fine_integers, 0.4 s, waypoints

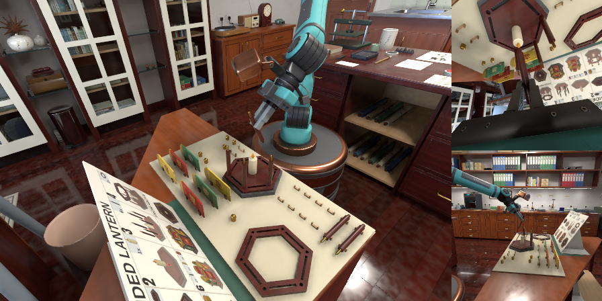R 712 151 221, 59 -28 -75, 42 91 0, 13. Base. Camera 1198 474 546, -59 -55 -58, -65 76 -5
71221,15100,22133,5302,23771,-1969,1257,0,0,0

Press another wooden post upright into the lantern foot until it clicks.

69385,7348,16430,5257,20109,-3140,0,-1,0,0
